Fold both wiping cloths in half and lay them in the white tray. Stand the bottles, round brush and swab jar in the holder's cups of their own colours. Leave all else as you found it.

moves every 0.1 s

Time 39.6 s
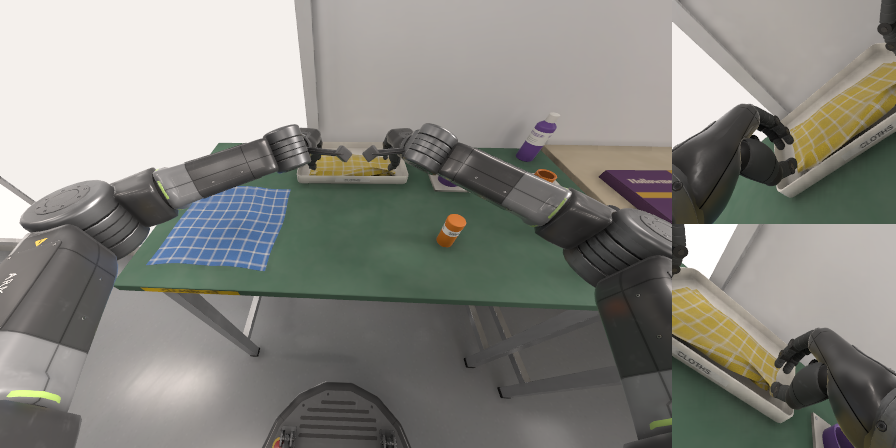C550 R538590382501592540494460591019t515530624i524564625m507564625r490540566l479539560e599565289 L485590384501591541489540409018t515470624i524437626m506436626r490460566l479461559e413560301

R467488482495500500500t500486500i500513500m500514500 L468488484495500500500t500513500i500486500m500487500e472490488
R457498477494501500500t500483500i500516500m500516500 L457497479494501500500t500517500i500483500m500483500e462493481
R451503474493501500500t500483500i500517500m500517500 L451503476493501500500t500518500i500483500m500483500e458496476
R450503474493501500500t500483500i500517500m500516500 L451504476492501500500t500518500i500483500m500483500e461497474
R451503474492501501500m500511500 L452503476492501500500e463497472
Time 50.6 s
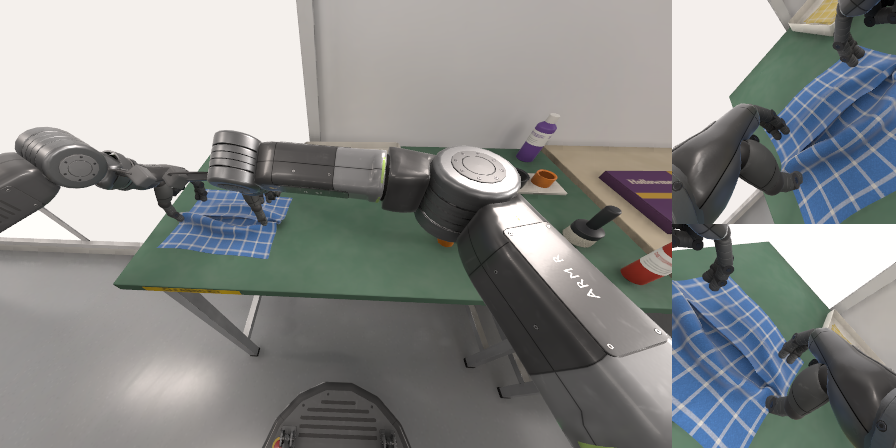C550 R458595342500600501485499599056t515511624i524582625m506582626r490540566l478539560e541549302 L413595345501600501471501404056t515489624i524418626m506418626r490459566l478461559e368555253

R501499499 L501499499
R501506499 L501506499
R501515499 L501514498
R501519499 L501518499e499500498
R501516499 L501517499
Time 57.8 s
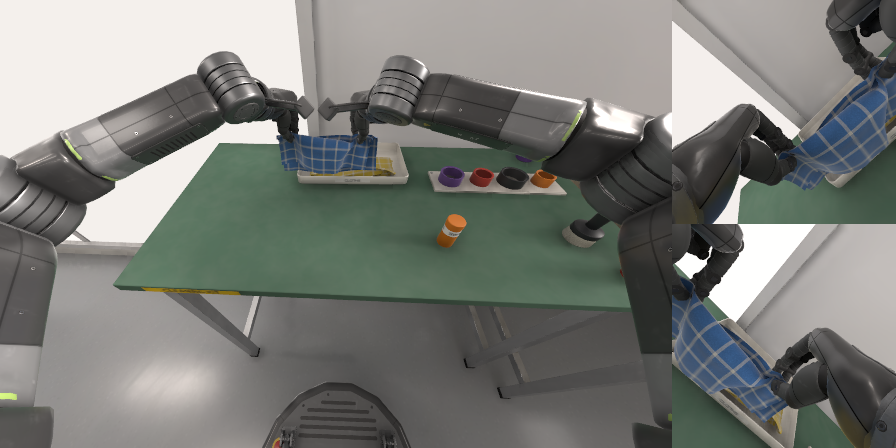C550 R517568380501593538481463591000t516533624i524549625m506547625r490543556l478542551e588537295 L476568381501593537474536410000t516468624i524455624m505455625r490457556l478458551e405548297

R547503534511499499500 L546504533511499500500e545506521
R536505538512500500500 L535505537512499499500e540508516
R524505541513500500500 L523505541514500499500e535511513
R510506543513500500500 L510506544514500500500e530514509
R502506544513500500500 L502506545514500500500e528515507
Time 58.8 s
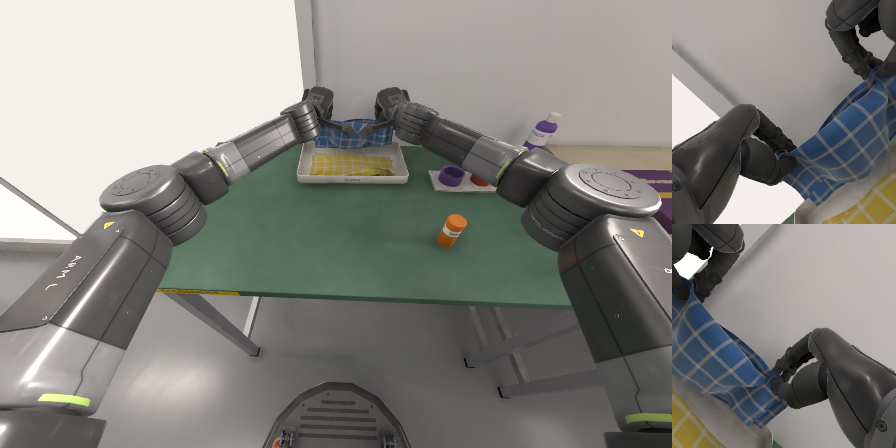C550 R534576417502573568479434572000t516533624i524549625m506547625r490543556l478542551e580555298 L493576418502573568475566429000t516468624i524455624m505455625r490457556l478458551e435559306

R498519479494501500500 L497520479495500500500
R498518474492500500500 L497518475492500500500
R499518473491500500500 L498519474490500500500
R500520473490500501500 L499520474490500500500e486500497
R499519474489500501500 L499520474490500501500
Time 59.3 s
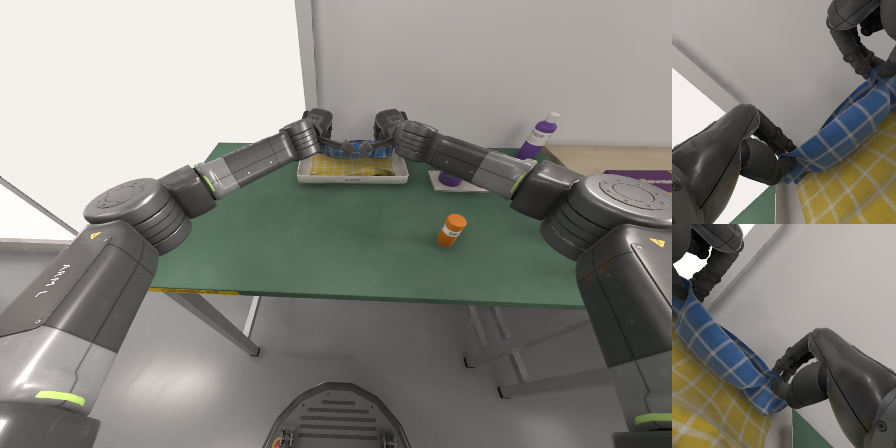C550 R534587405501581558480443580000t516533624i524549625m506547625r490543556l478542551e588556296 L492587406502582558476557421000t516468624i524455624m505455625r490457556l478458551e427562305

R500518476489500500500 L498517476489500501500
R500517478489500500500 L498517478489500500500
R501516480490500500500 L498515481490500500500
R501514483491500500500 L498514483491500500500
R501509488494500500500 L499509488494500500500
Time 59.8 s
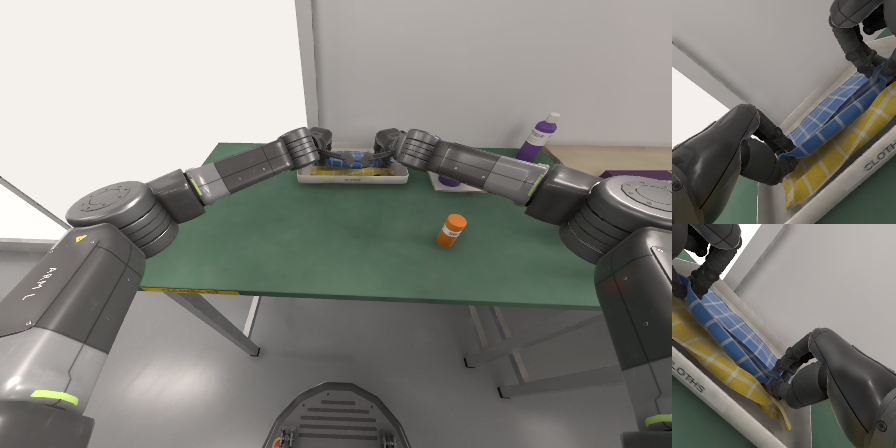C550 R534597394501590543480458589000t516532624i524549625m506547625r490543556l478542551e593555294 L492596395501590543475542413000t516468624i524455624m505455625r490457556l478458551e422563303

L499504494497500500500
hold
hold
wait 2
L499498499
L498499499
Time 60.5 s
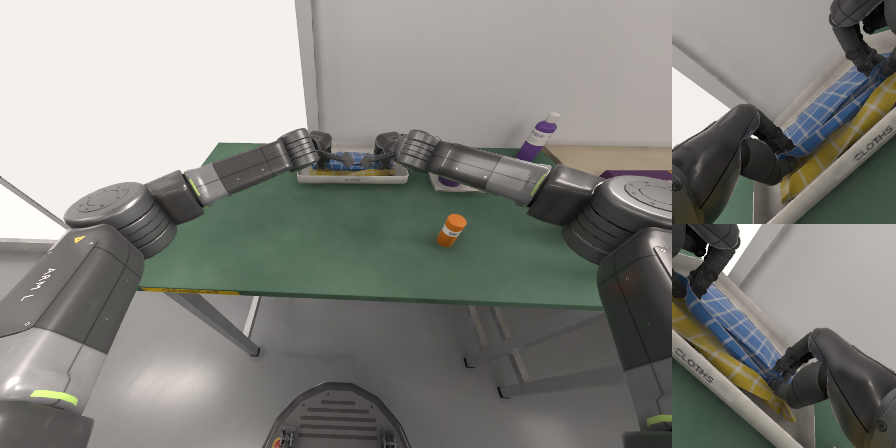C550 R534598393501591541480460590000t516532624i524549625m506547625r490543556l478542551e593555294 L492598394501591541475540412000t516468624i524455624m505455625r490457556l478458551e422563303

hold
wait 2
R501499498t500513496i498494498m499494496 L498498498i498504498m500504497
R502499497t500508498i499501500m500501499r500499502l501499503 L498498497t500492498i499497500m501496499r500500503l500501501
R502499495t499502500i500510501m500511500r500498506 L497498495t500498500i501489502m501487501r500501504l501502506
R502498494t499498500i500512500m500515500r500498509l501498507 L498499494t500501500i500486501m501483501r500502508l501502505
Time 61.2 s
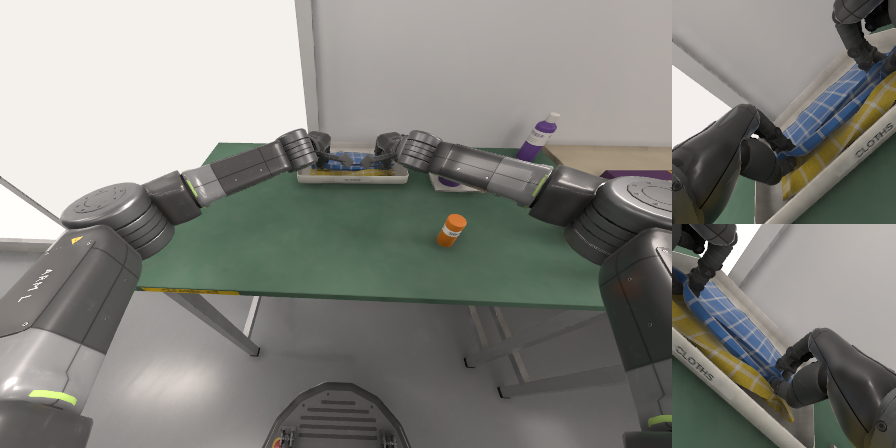C550 R534598392501591541480460590001t516534624i524551626m506549625r490542557l479541552e594555293 L491598394501591541475540412000t515467624i523453624m506453624r490458557l478459552e421563303

R501497493t498496501i500512500m500514500r500498507l500499504 L498498493t500503501i501483500m500486501r500501504
R501496492i500506499m500508500 L499497492i500488499l500500502
R500494489i500502500m500502500r500500502l500500502 L499494489t500501500i500494500m500498500r500500502
R499492486r500500501 L499492486r500501503l500500502
R499489485 L500488485i500501500
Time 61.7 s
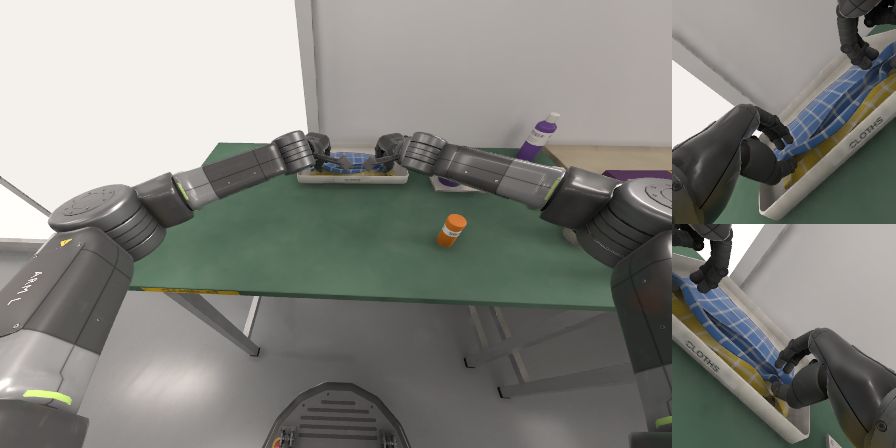C550 R535596388501591541480460590018t514530625i524563625m506563625r490540566l479539559e597554291 L490596389501591541475540412018t515469624i524436625m506437625r490460564l478460558e417563302

R499486486l500500501 L499486486r500500502l500500502
R499483489 L500483489e496490500
R500483492 L500483492e497489500
R500488495 L500488495l501501500
hold
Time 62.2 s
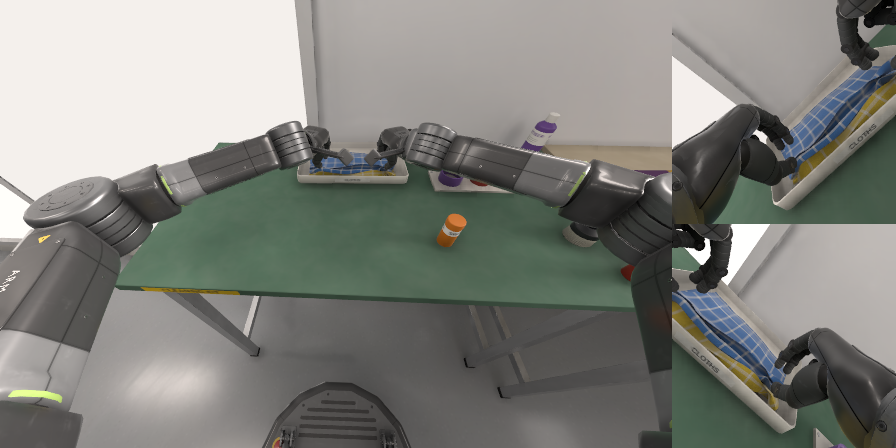C550 R535589383501591541480460589018t514530625i524563625m506563625r490540566l478539559e600551290 L490589384501591541475540412017t515469624i524437625m506437625r490460566l478461559e415559302

hold
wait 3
R499499499
hold
hold
hold
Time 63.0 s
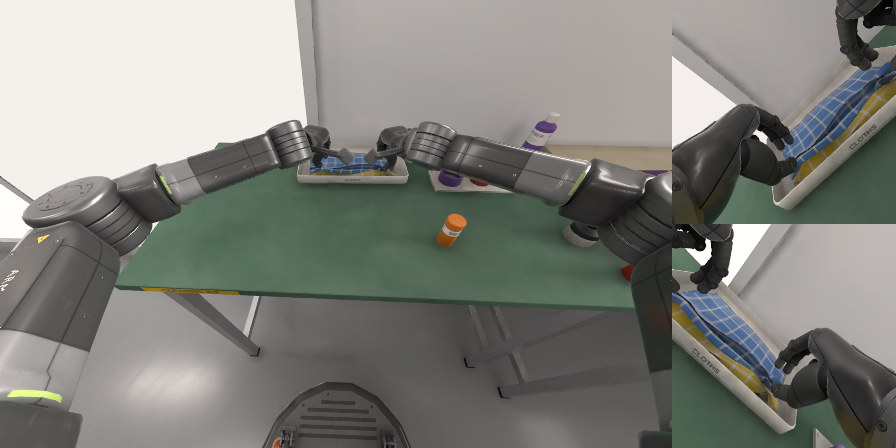C550 R535589383501591541480460590018t514530625i524563625m506563625r490540566l478539559e600551290 L490589384501591541475540412017t515469624i524437625m506437625r490460566l479461559e415559302

R503487492498501500500t501495500i500505500m500505500 L499486492
R507475484497502500500t501490500i500510500m500511500 L499472483
R513468471494503501500t500485500i500515500m500515500 L499463470
R518471460491505501500t500483500i500517500m500517501 L499465461e487482495
R522475455490506501500t500487500i500513500 L499471463
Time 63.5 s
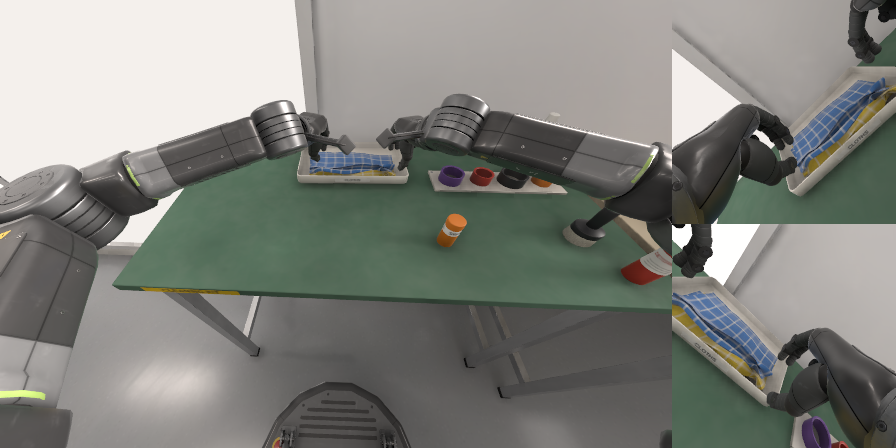C550 R540578370502595532486468594053t515513625i524581626m506581626r490540566l478539559e606544285 L489575372501591541475540412017t515469624i524437625m506437625r490460566l479461559e410554300

R523480453490506501500i500507500m500507500 L499479472
R524488452489505501500 L499488485
R524493450489505501500
R524499450489506502500
R524503450489506502500
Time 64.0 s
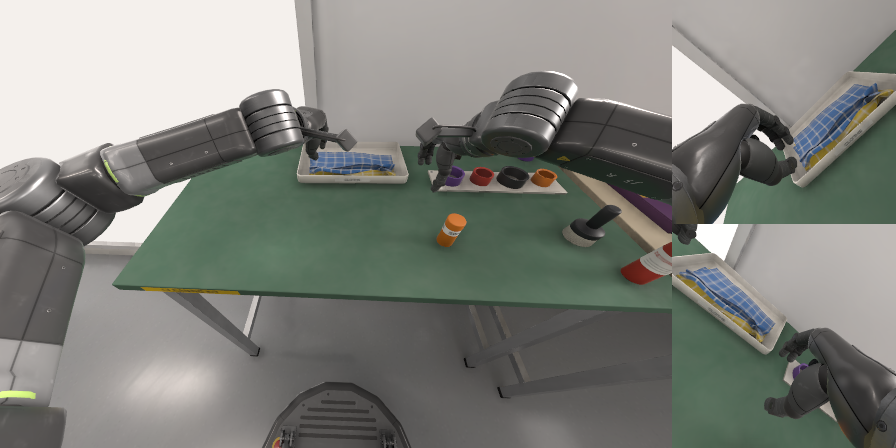C550 R551574348502599517495483598062t515508625i524585626m506585625r490540566l478539559e618540272 L489571367501591541475540412017t515469624i524437625m506437625r490460566l479461559e408551299

R524507450489506501500
R523509452489505501500e521502470
R519509460491504501500e516501474
R514507471493503501500
R507503484496502500500 L499499499
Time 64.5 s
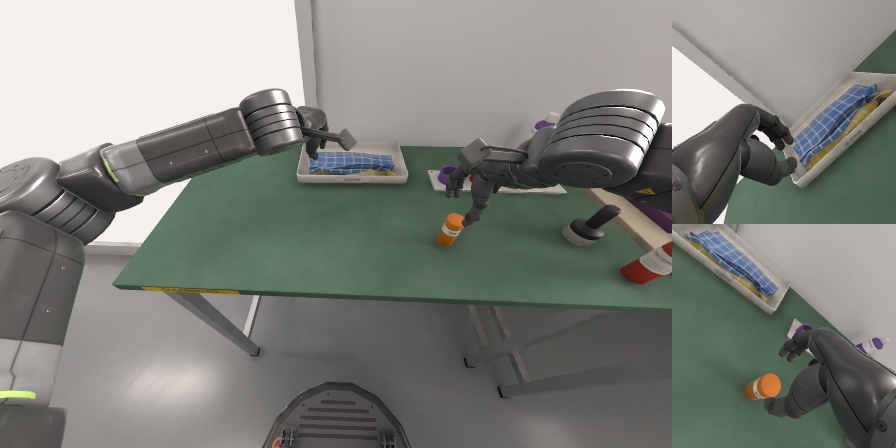C550 R561578327500600502503498600062t515508625i524585626m506586625r490540566l478539559e627541259 L489571367501591541475540412017t515469624i524437625m506437625r490460566l479461559e408551299

hold
hold
hold
hold
R500510499t500504500i500496500m500495500
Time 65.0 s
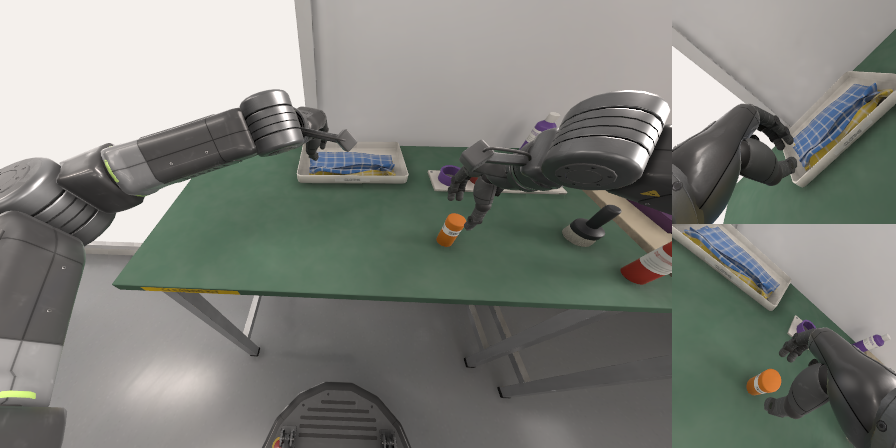C550 R562579325500600500504500600062t515508625i524585626m506585625r490540566l478539559e627541258 L489572367501591541475540412017t515469624i524437625m506437625r490460566l479461559e408551299

R500520499
R499524499i500496500m500495500
R499520499t500503500i500495500m500495500
R499512499t500503500i500495500m500495500
Rt500503500i500495500m500495500
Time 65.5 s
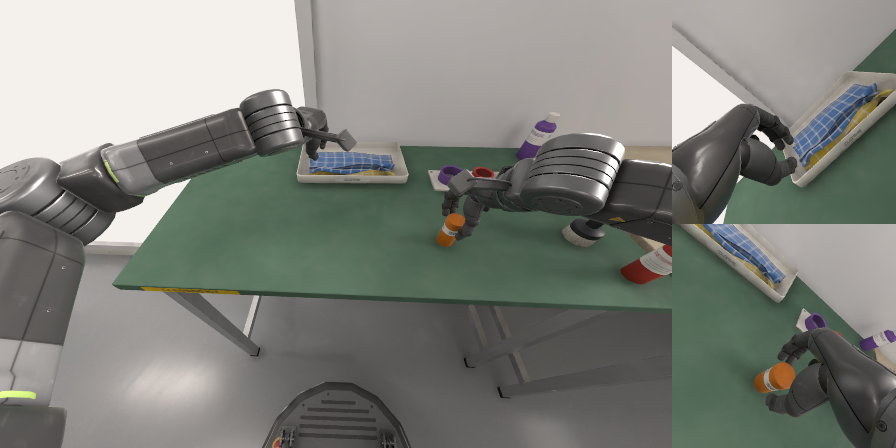C550 R562589325500600500504500600050t515513625i524578626m506577625r490540566l478539559e628545258 L489572367501591541475540412017t515469624i524437625m506437625r490460566l479461559e408551299

Rt500504500i500494500m500495500
Rt500504500i500494500m500495500
Rt500505500i500494500m500495500
Rt500505500i500494500m500495500
Rt500505500i500494500m500495500
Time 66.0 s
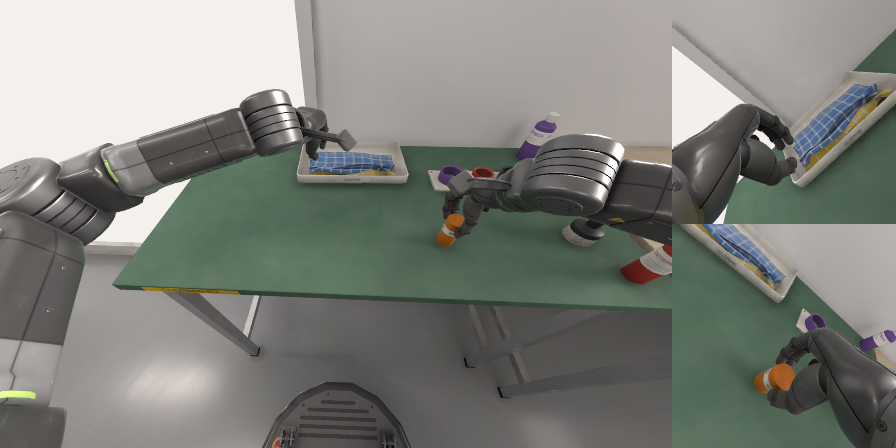C550 R562589325500600500504500600034t515520625i524568626m506569625r490540566l478539559e628545258 L489572367501591541475540412017t515469624i524437625m506437625r490460566l479461559e408551299

Rt500506500i500494500m500495500
Rt500503499i500498499m500499499
Rt501513497i499495498m500495498r500500498l500500499
Rt502524494i499490497m500491496r500500497l501500497
Rt502530491i498486496m499487495r500500497
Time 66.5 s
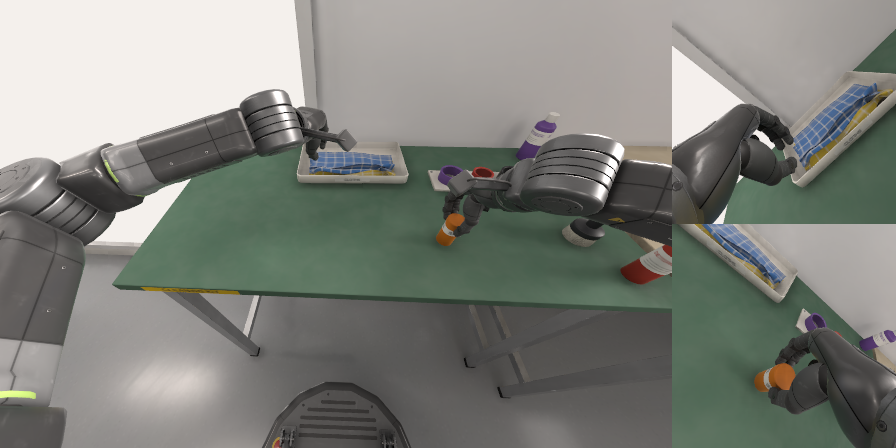C550 R562589325500600500504500600029t516523624i524566625m507567625r490540564l479539558e628545258 L489572367501591541475540412017t515469624i524437625m506437625r490460566l479461559e408551299

Rr500500497l501501497
R499492500t502529491i498485496m499485495r500500497
R500479500r500500497l500500498
R502471510m500486495r500500497l500500498
R504474527
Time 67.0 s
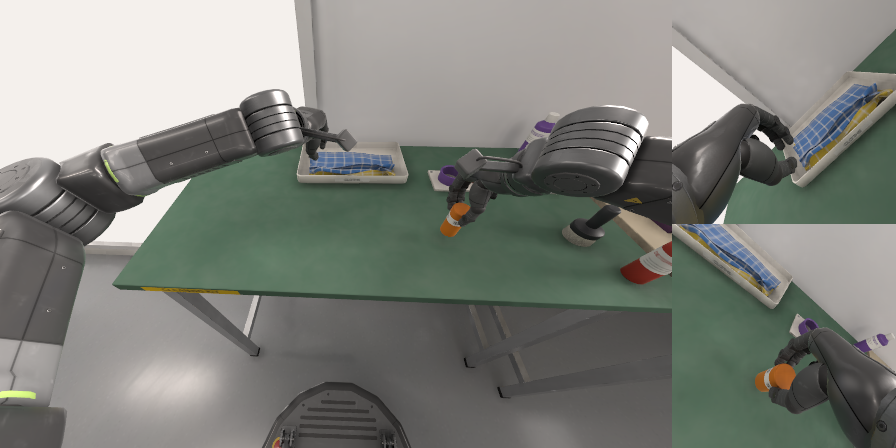C550 R562582327500600500504500600028t515523625i524565625m506567625r490540560l479540554e628543258 L489571367501591541475540412017t515469624i524437625m506437625r490460566l479461559e408551299

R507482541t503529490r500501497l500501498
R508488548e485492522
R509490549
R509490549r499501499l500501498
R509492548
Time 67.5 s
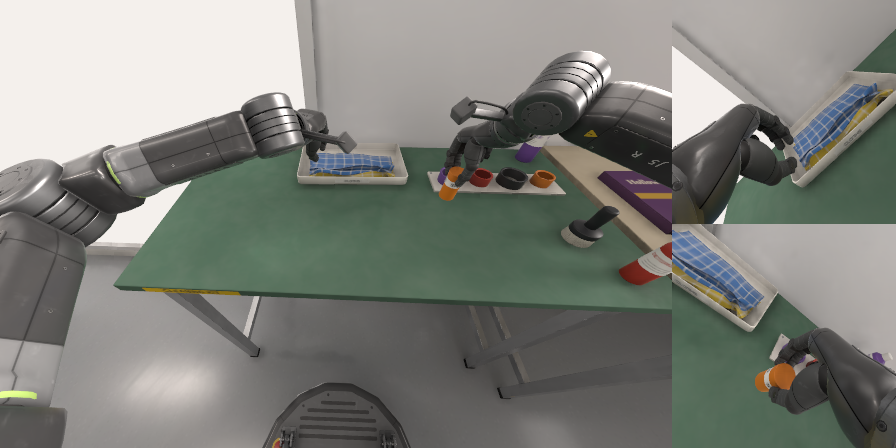C549 R568576353500600499504501600028t515523624i524565626m506567625r490541557l478541551e621540269 L489572367501591541475540412017t515469624i524437625m506437625r490460566l479461559e408551299

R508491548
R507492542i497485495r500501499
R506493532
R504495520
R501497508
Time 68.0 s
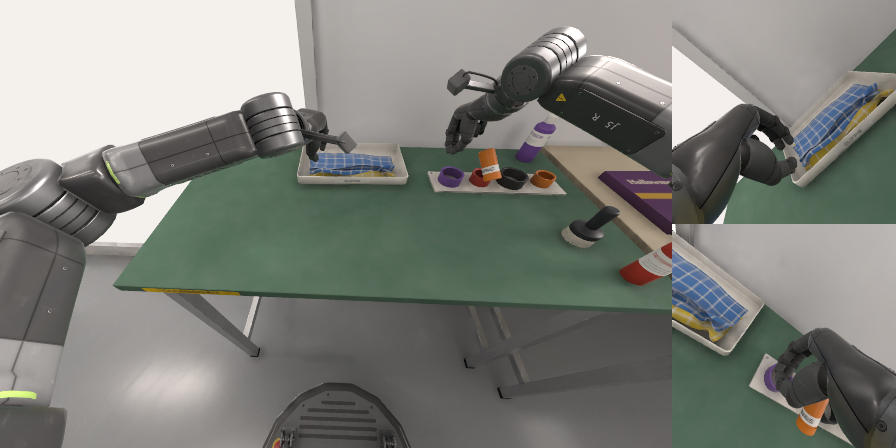C550 R571574370500600499504501600000t517545618i522554622m506555621r490542556l478542551e612539279 L489572367501591541475540412017t515469624i524437625m506437625r490460566l479461559e408551299

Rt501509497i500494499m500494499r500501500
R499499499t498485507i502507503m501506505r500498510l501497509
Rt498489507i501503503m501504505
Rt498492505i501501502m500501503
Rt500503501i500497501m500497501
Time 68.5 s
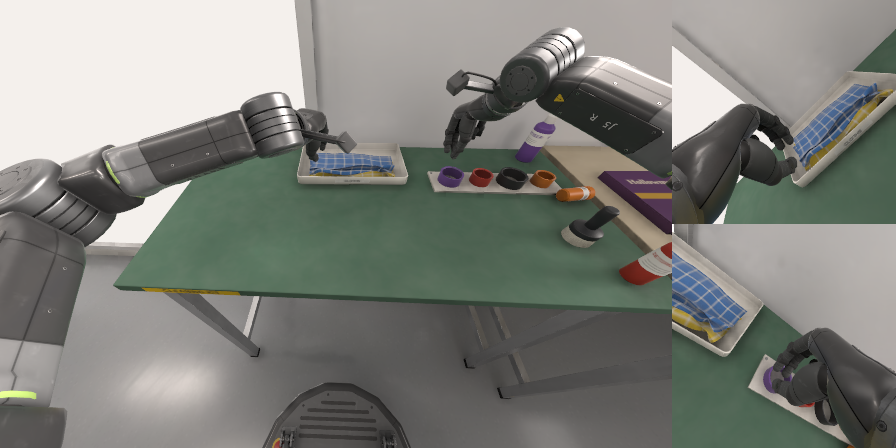C550 R571574370500600500504500600006t515535625i524557626m506556625r490540566l479539559e612540279 L489572367501591541475540412017t515469624i524437625m506437625r490460566l479461559e408551299

Rt500506500i500495500m500495500
Rt500506500i500494500m500495500
R500498498t500499500i500499500m500503500
R510498492500502500500t500491500i500509500m500510500
R523498485500504500500t500485500i500512499m500515500
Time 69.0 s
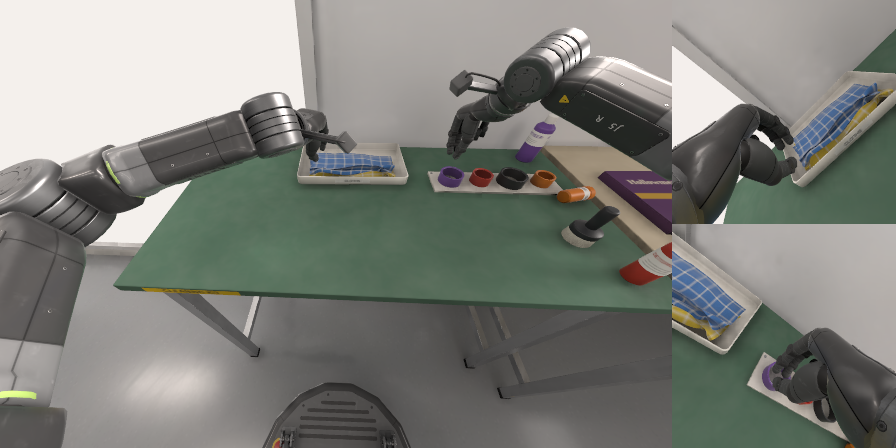C550 R574574368500600500505500600008t515535625i524558626m506559625r490540566l479539560e613540278 L489572367501591541475540412017t515469624i524437625m506437625r490460566l479461559e408551299

R536499477500506500500t500483500i500516500m500517500
R543499472500508500500t500482500i500519500m500518500
R546499470500508500500
R547498470500508500500
R547499471499508500500
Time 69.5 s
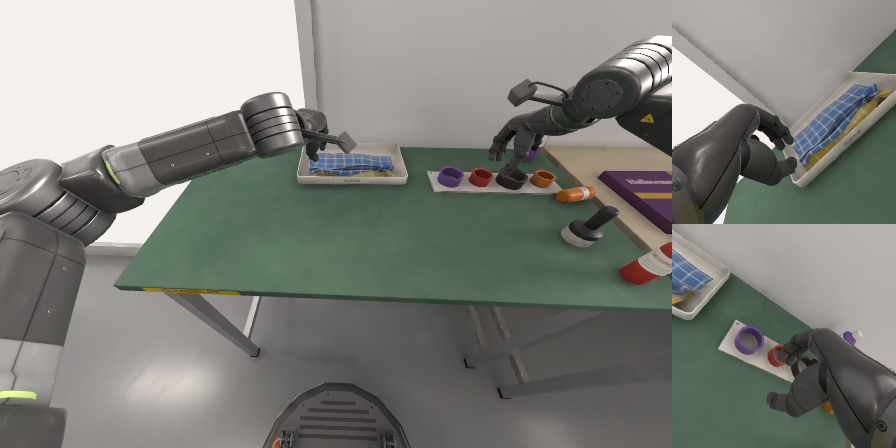C549 R596574355500600501519499598049t515515625i524579625m506579625r490540566l479539560e625542263 L489572367501591541475540412017t515469624i524437625m506437625r490460566l479461559e408551299

R547499471499509500500i500501500
R546499470500508500500
R546499470500508500500
R547500470500508500500
R547502470500508499500
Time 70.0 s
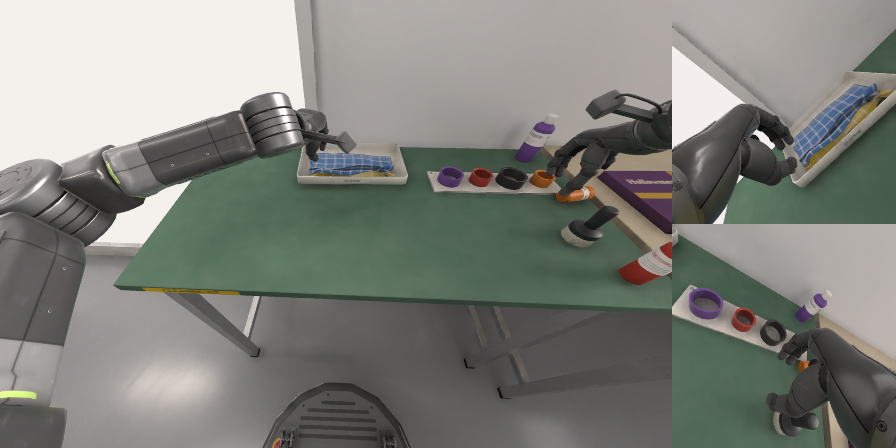C549 R617574341499600501531500595050t515514625i524579625m506580625r490540566l479539560e633546245 L489572367501591541475540412017t515469624i524437625m506437625r490460566l479461559e408551299

R546503471500508499500
R545503471499508500500
R538503476499507500500
R529502481500506500500
R515500489
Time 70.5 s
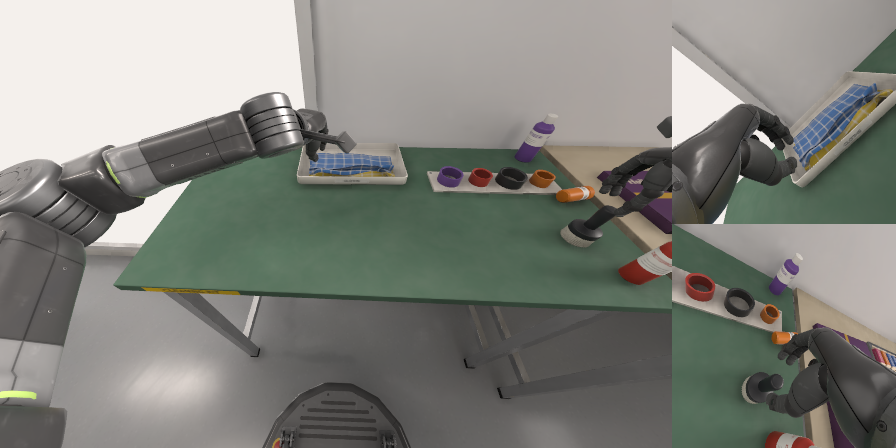C549 R638576329500600500543500590050t515514625i524579625m506580625r490540566l479539560e636550231 L489572368501591541475540412017t515469624i524437625m506437625r490460566l479461559e408551300

R505499495
hold
hold
hold
R499509499t500505500i500495500m500496500
R499520499m500495500
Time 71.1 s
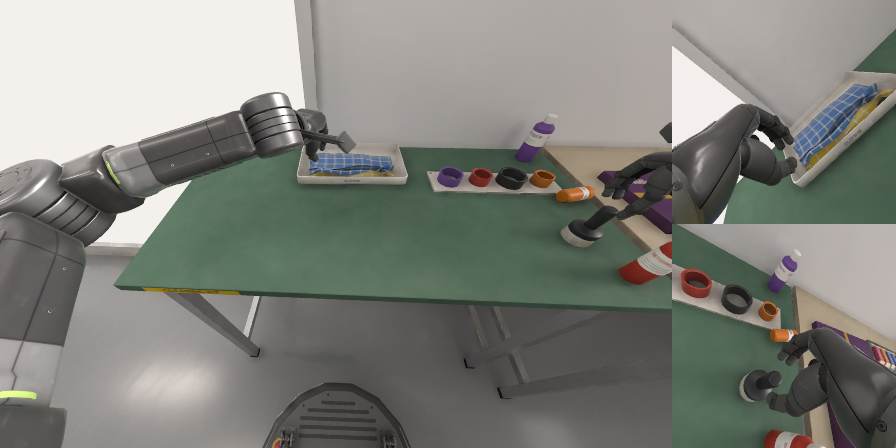C549 R640579328500600500544500590045t515517625i524577626m506578625r490540566l479539560e636550230 L489572368501591541475540412017t515469624i524437625m506437625r490460566l479461559e408551300

R499525499t500505500i500495500m500495500
R499520499t500505500i500495500m500495500
R499511499t500504500i500494500m500495500
Rt500505500i500494500m500495500
Rt500505500i500494500m500495500
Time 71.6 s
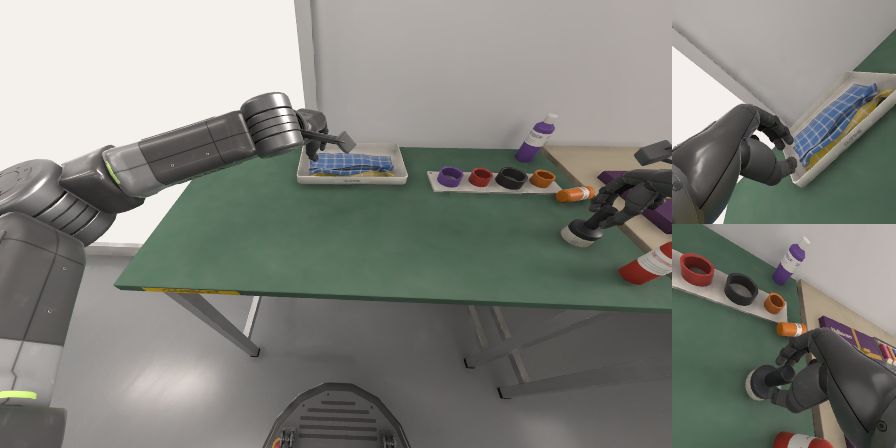C549 R640586328500600500544500590032t515523625i524569626m506570625r490540566l479539560e636551228 L489572368501591541475540412017t515469624i524437625m506437625r490460566l479461559e408551300

Rt500505500i500494500m500495500
Rt500505500i500494500m500495500
Rt500505500i500494500m500495500
Rt500505500i500499500m500495500
Rt500502499i500498499m500499499
Rt501512497i499493498m500496498r500500499l500500499
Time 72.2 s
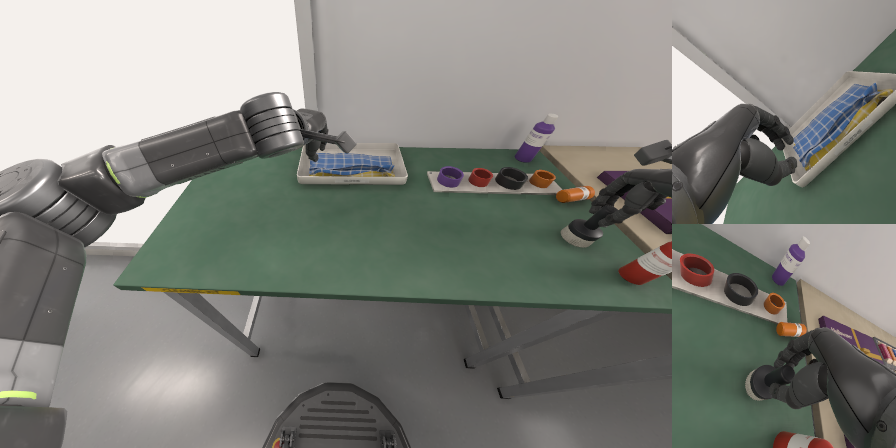C549 R640586328500600500544500590020t515528625i524563626m506564626r490540566l479539560e637551228 L489572368501591541475540412017t515469624i524437625m506437625r490460566l479461559e408551300

Rt502521493i498488496m500491496r500500497l500500497
Rt502521493l501500497
Rt502521493i498488496m499490496r500500497
Rr500500497l501501497
hold
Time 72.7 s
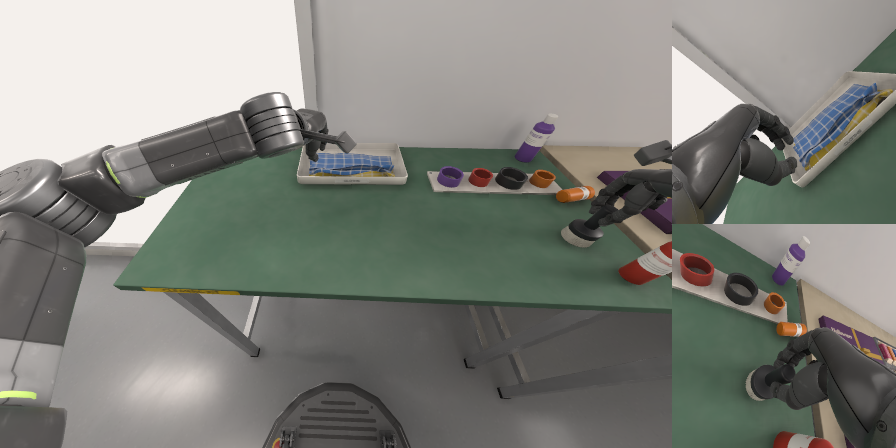C549 R640586328500600500544500590017t515530624i525561626m506563625r490540563l479539557e637551228 L489572368501591541475540412017t515469624i524437625m506437625r490460566l479461559e408551300

Rr500500497l500500498
R499498500r500501497l500500498
hold
hold
Rr500501498l500501499
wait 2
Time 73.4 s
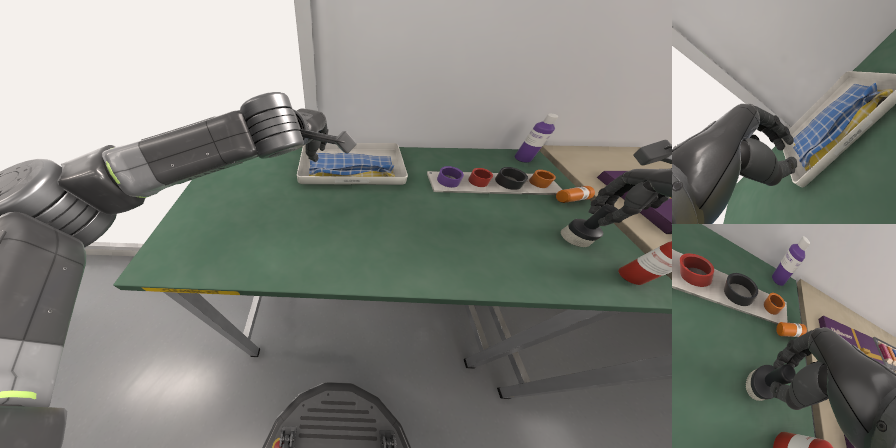C549 R640586328500600500544500590017t515530624i525561625m506563625r490542557l479540552e636551228 L489572368501591541475540412017t515469624i524437625m506437625r490460566l479461559e408551300

R498484499r499501499l500501499
R497472503
R490470517
R483478532t502521493i497488496r500501499e494487537
R479484542t502524491i497486495m500489495e491485543
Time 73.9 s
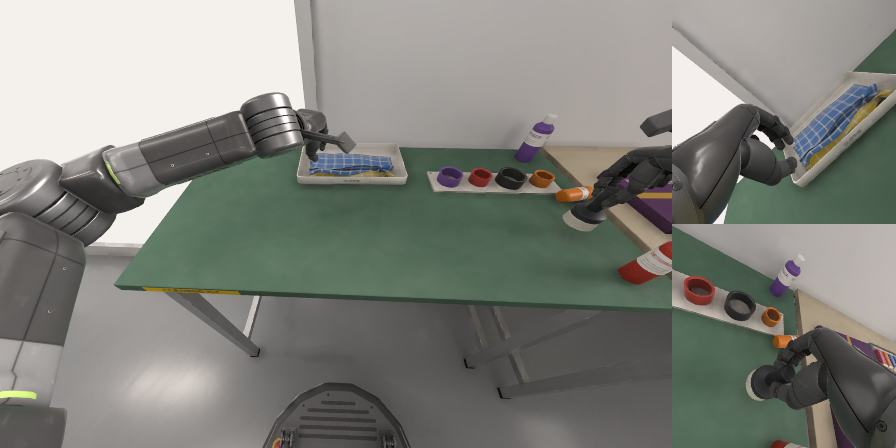C549 R636578335499600500544500590017t515530624i525561625m506563625r490543556l478541551e635549237 L489572368501591541475540412017t515469624i524437625m506437625r490460566l479461559e408551300

R478488544t503527490i497485495m500488495
R478491544t503528489i497484494m500487494
R477490545
R478491543
R479491541
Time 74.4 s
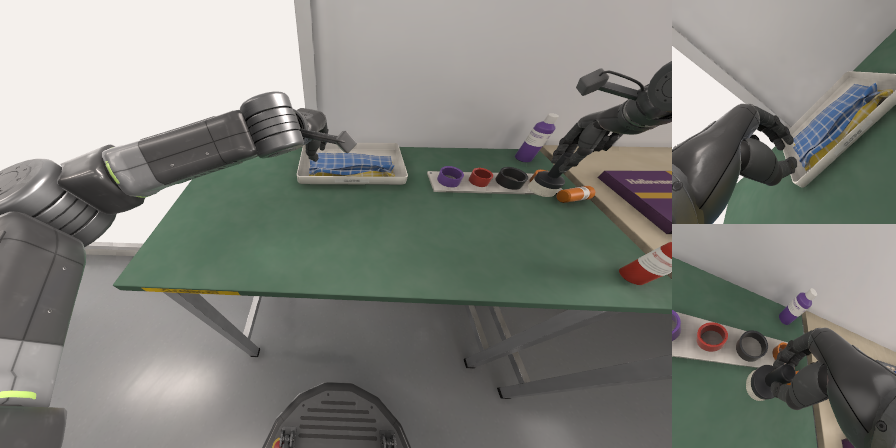C549 R626573357499600500544501590016t515530624i525561626m506563625r490543556l478541551e627543259 L489572367501591541475540412017t515469624i524437625m506437625r490460566l479461559e408551299

R483492534
R487494525
R492496512
hold
hold
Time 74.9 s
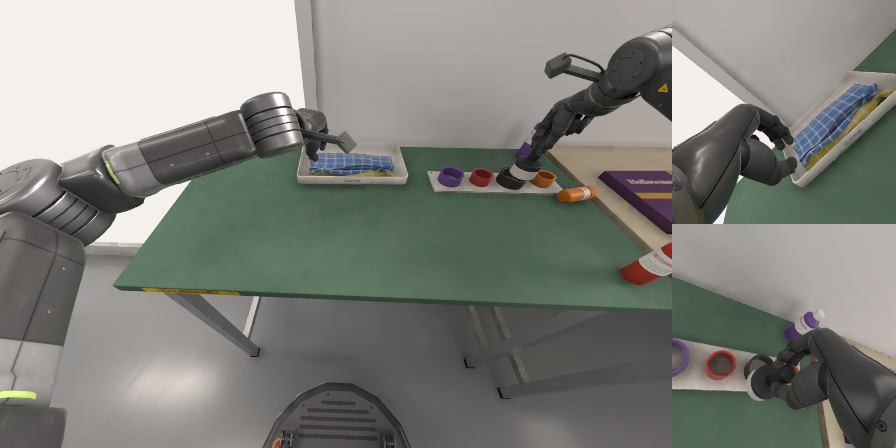C550 R621571368500600500544500590016t515530624i525561626m506563625r490543556l478541551e620540269 L489572367501591541475540412017t515469624i524437625m506437625r490460566l479461559e408551299

hold
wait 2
L498500499
R499498499
hold
hold
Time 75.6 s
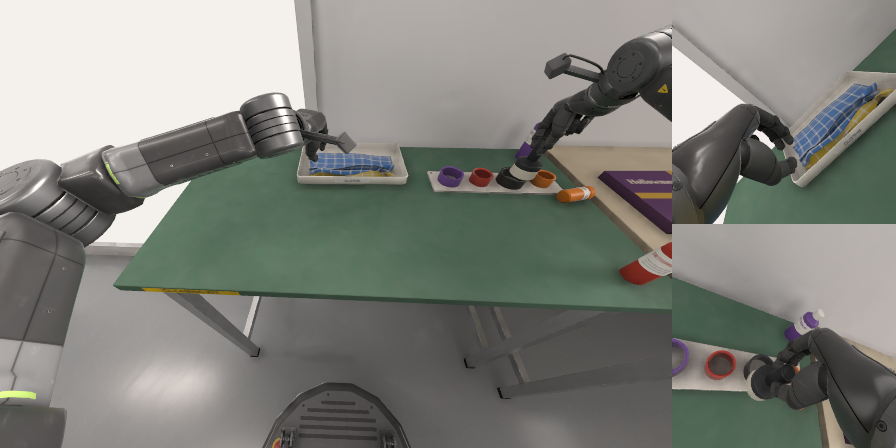C550 R621571368500600500544500590016t515530624i525561626m506563625r490543556l478541551e620541269 L489572367501591541475540412017t515469624i524437625m506437625r490460566l479461559e408551299

R506501511500500501500
R512504522500500502500t504528489i496484494
R512510523500500502500 L499499500
R508513517501500502500
R504514508
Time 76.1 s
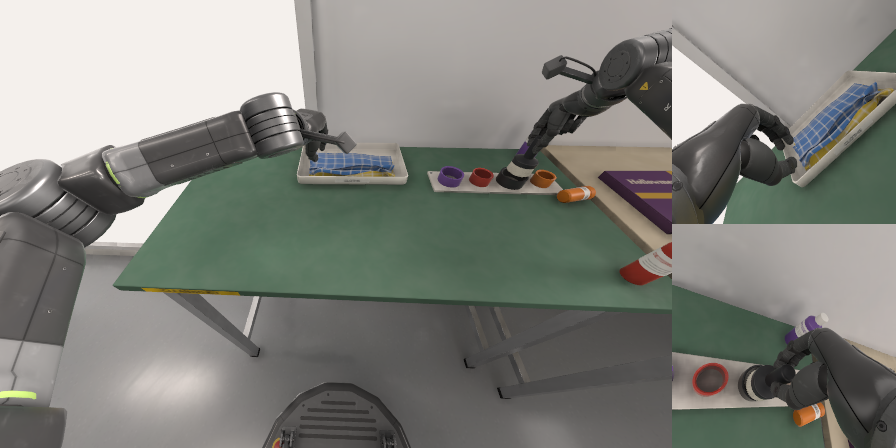C550 R626575376497600500544502590016t515530624i524561626m506563625r490543556l478541551e614542277 L489572367501591541475540412017t515469624i524437625m506437625r490460566l479461559e408551299

R501513502
R500513499
R499512498
R499507499
hold
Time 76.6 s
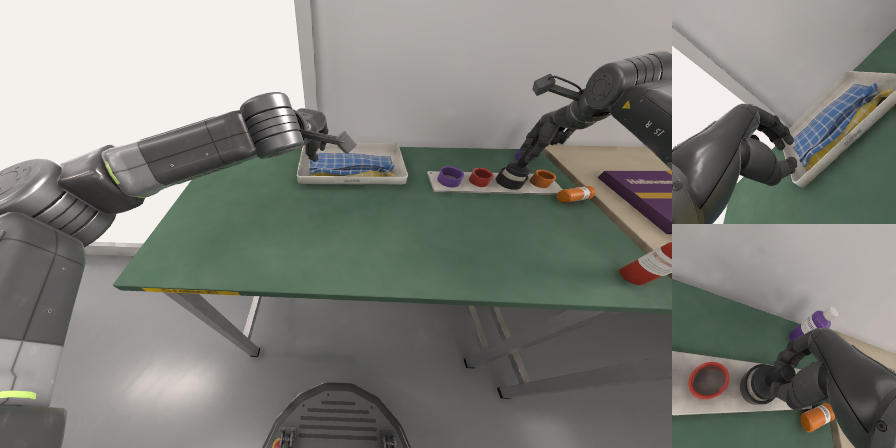C550 R626582377496600501544501590016t515530624i524561626m506563625r490543556l478541551e615545277 L489572367501591541475540412017t515469624i524437625m506437625r490460566l479461559e408551299

hold
hold
R498504499t502515496i498492498m500493498
R499510499t500501500i500499500m500499500
R499509498t500499500i500501500m500501500
R499502499t500499500i500501500m500502500
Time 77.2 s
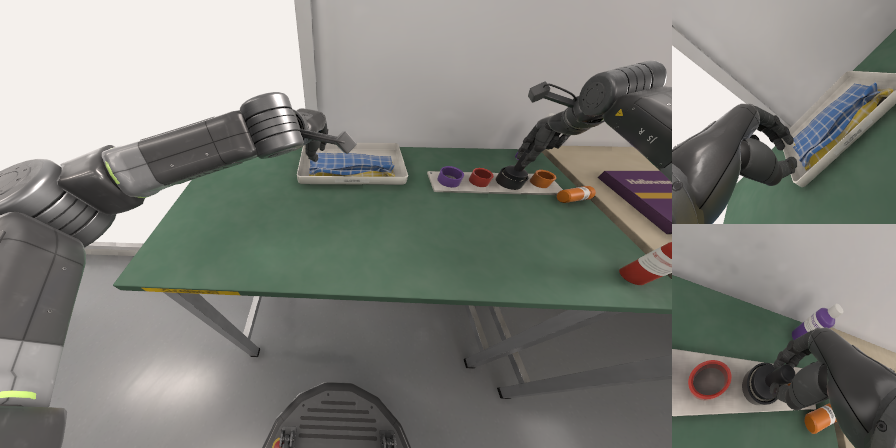C550 R626584378496600501544501590019t515529625i524562626m506563625r490543556l478541551e615546276 L489572367501591541475540412017t515469624i524437625m506437625r490460566l479461559e408551299

Rt500499500i500502500m500502500
R499500499t500498500i500503500m500503500
Rt500492499i499510499m500508499r500499504l500500502
Rt500489499i499513499m500512500l500499503
Rm500508500r500498507l501498506
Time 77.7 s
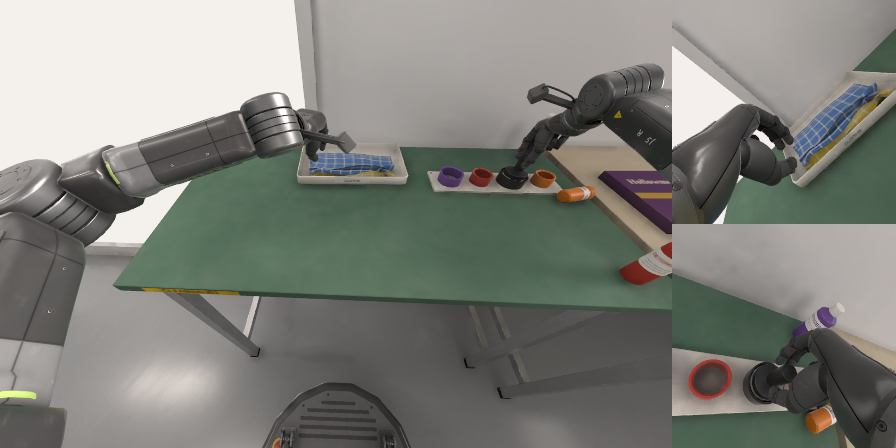C550 R626585377496600501544501590031t515523624i524569626m506570625r490542558l478541552e615546276 L489572367501591541475540412017t515469624i524437625m506437625r490460566l479461559e408551299

Rt500496500i500505500r500500504
R499492498t500498500i500502500m500502500r500501503l500500503
R499476497t500496500i500503500m500504500r500500502l500500502
R501464489500501500500i500503500l500500502
R505465470500502499500
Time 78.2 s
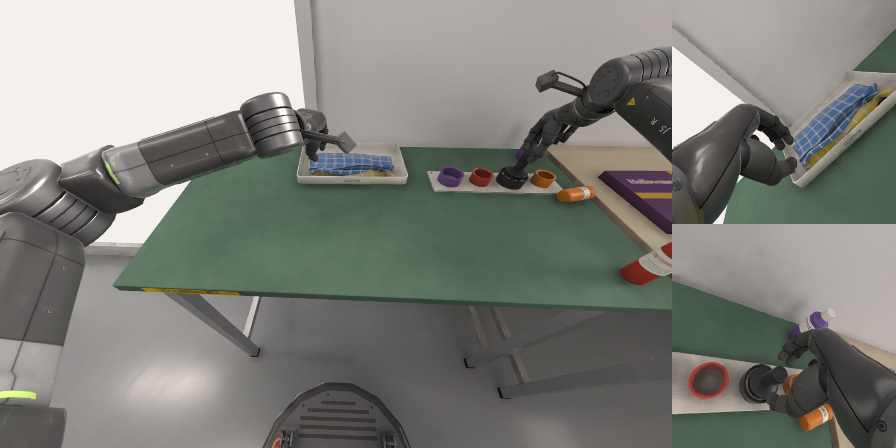C550 R626578376496600501544501590050t515514624i524579625m506579625r490541564l478539558e615543276 L489572367501591541475540412017t515469624i524437625m506437625r490460566l479461559e408551299

R510475452500504499500r500499501
R512483442500505499500
R512486440499505500500r500499501
R511487441499504500500e524502453
R512489441499504500500r500500501e521504451
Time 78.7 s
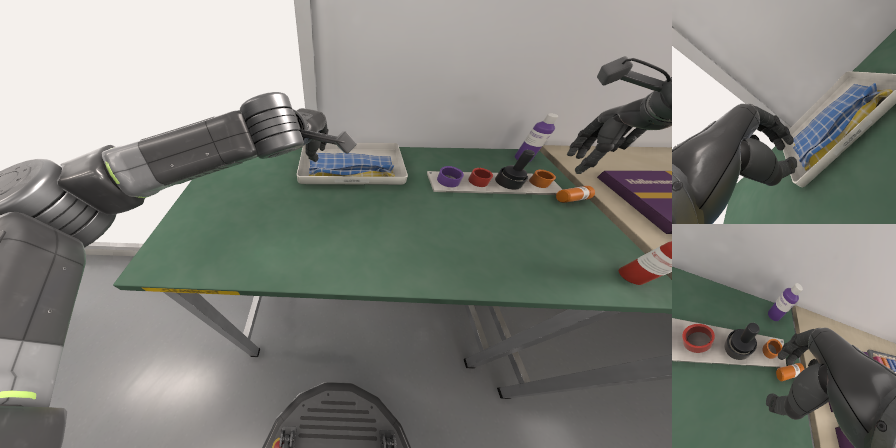C549 R632569350498600501551500586052t515513624i524580625m506580625r490540566l478540559e630543253 L489572367501591541475540412017t515469624i524437625m506437625r490460566l479461559e408551299

R514492440499504500500
R516495440499504500500
R518497441499504499500
R521498442499505499500
R524499444499505500500
